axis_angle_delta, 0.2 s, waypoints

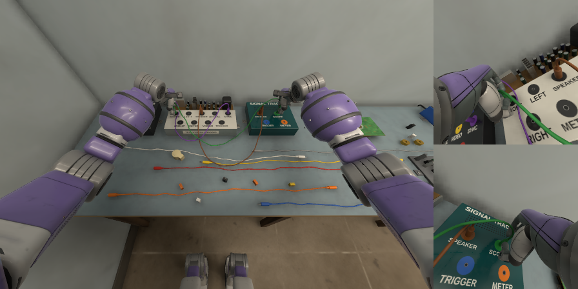R 662 -285 876, 5 -1 -100, 98 -21 5, 8, tips 18 31 106, 18 64 107, 7 45 65, -10 42 57. L 662 197 874, 5 1 -100, -100 -7 -5, 9, tips 18 -30 106, 18 -65 107, 7 -43 68, -10 -40 61. Base. Head 0 55. Camera 150 0 1325, 57 0 -82, 0 -100 0

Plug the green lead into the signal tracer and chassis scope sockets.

right position: 0.0 0.0 0.0; rotation: 0.98 0.17 0.08 0.4; gripper: 0.9; thumb: 0.0 0.0 0.0; index: 0.0 0.0 0.0; middle: 0.0 -0.1 0.7; ring: 0.0 -0.1 0.7
left position: 0.0 0.0 0.0; rotation: -0.99 0.12 -0.02 0.5; gripper: 1.0; thumb: 0.0 -0.1 0.0; index: 0.0 0.0 0.0; middle: 0.0 -0.1 0.5; ring: 0.0 0.0 0.4
base: 0.0 0.0 0.0
head: 0.2 -0.6
